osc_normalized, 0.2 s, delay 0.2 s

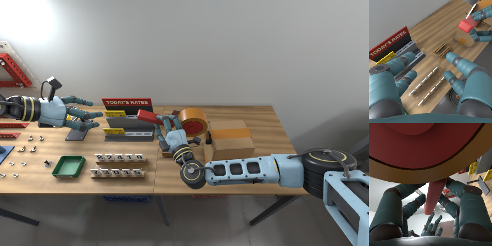R 524 78 327, 89 46 4, -11 31 -94, 15, tips 19 -11 129, 19 20 132, -19 17 131, -19 -14 129. L 502 298 380, 54 -55 -64, -71 -70 0, 49, tips 19 33 131, 19 -33 131, -19 -33 131, -19 33 131. Base. Head 0 48. Camera 133 5 750, 67 0 -74, 0 -100 0

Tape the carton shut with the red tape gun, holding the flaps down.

[0.000, -0.019, -0.057, 0.051, 0.006, 0.011, 0.99, 0.000, 0.000, 0.000, 0.000, 0.000, 0.000, 0.000, 0.000, 0.000, 0.000, 0.000, 0.000, 0.000, 0.000, 0.000, 0.000, 0.000, 0.000, 0.11, 0.000, 0.000, 0.000, 0.000, 0.000, 0.000, 0.000, 0.000, 0.000, 0.000, 0.000, 0.000, 0.000, 0.000, 0.000, 0.000, 0.000]
